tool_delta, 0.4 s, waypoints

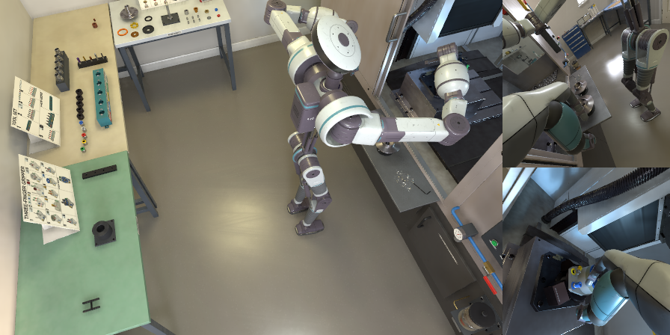R 1025 1472 1532, 45 88 -12, 28 -1 96, 29, tips 21 24 153, 22 92 155, 9 54 92. L 530 1604 1705, 2 100 1, -34 -1 94, 19, tips 22 -31 153, 23 -85 155, 9 -55 93. Base. Camera 1805, -4 84 53, 100 5 0

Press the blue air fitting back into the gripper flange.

R504500508500500500501t500500500i500500500m500500501 L500500500500501500499t500500500i500500500m500500500 B499500500
